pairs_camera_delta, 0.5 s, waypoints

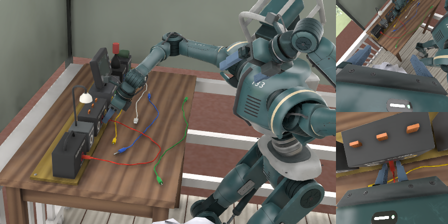R -240 23 1804, -56 70 43, 12 -45 89, 24. L 189 -103 1187, -58 33 75, 81 22 54, 110. Base. Camera 1747, 7 -88 -46

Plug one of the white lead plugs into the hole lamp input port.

R: position x=+52 y=-29 z=-11 rotation rx=+0.6 ry=-5.7 rz=-1.9 | base forward=+0 left=+0 turn_left=+0.0
